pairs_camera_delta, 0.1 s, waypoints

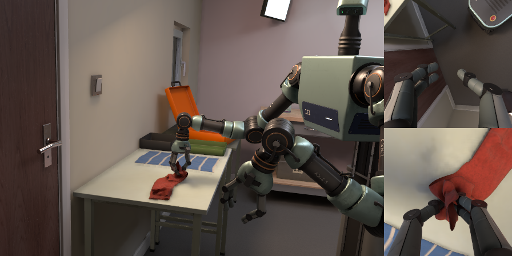R -59 197 1580, -11 98 16, -89 -2 -46, 1, tips 0 -13 145, 12 5 146, -12 5 145. L 117 213 894, -33 83 45, 71 54 -45, 36, tips 0 27 145, 12 -26 146, -12 -26 147. Base. Camera 538, 5 -98 -19

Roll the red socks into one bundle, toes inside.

R: position x=-14 y=-30 z=-31 rotation rx=+7.3 ry=-13.0 rz=-6.8 grip=-1 thumb thumb_x=+0 thumb_y=+31 thumb_z=-19 index index_x=+0 index_y=-22 index_z=-13 middle middle_x=+0 middle_y=-22 middle_z=-13 | L: position x=+1 y=+0 z=-1 rotation rx=+0.0 ry=-0.2 rz=-0.1 grip=+1 thumb thumb_x=+0 thumb_y=+1 thumb_z=+0 index index_x=+0 index_y=+0 index_z=+0 middle middle_x=+0 middle_y=+0 middle_z=+0 | base forward=+0 left=+0 turn_left=+0.0
